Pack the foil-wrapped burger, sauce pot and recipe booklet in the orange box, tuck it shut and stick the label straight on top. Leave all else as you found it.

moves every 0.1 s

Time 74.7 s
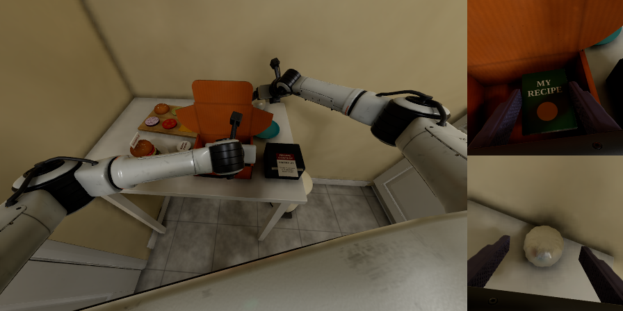C552 R534606423484566573598500522109e586551312 L500611343504573568600500495074e424564282 E487552

L500532503e500507497
L500523502e500499500
L500515501500501500510e500497501
L500508500499501500507e500498501
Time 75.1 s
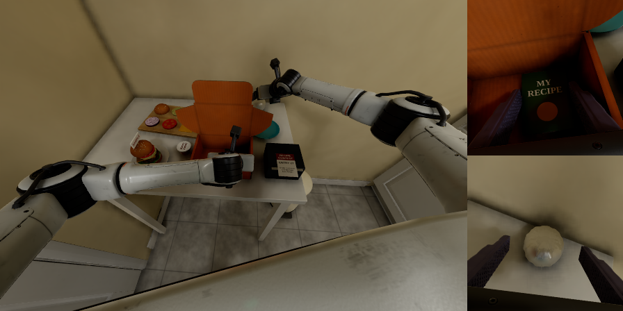C552 R534606424484566573598500522109e586551312 L500620344504573569600500494074e424565282 E487552

L500503500499500500500
L500501500
L500498500
L500487498
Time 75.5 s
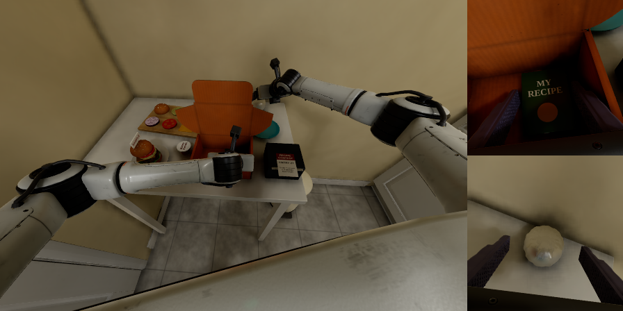C552 R534606423484566573598500522109e586551312 L500619344504573568600500494081e424565282 E487552

L500474497
L499460496
L496453495500500500497
L483460498500501500500
